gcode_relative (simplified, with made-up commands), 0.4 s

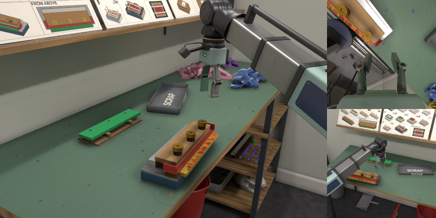R 592 -325 169, 0 0 -100, 81 -59 0, 52. Base. Camera 235 565 469, 47 -81 -36, -86 -51 3

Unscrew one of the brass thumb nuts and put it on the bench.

G91 G1 X-9.3 Y39.3 Z-25.8 A-0.2 B0.1 C-43.0 S42.0
